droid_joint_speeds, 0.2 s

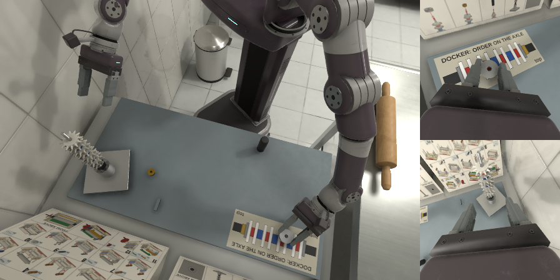R joints -21 11 89 25 34 10 141, 604 40 302, 65 34 -67, 47 -88 1, 67. L joints 72 80 34 34 80 45 44, 365 640 50, 74 5 -67, 6 -100 -1, 38. Torso joints 820. Base. Camera 593 533 849, -26 -33 -91, -80 61 1

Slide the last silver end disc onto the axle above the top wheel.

[0.00, 0.01, -0.01, 0.00, 0.00, 0.00, 0.00, 0.28, -0.19, -0.86, 0.54, 0.47, 0.29, -0.06, -0.24, 0.63, 0.000, 0.000, 0.000, 0.00]
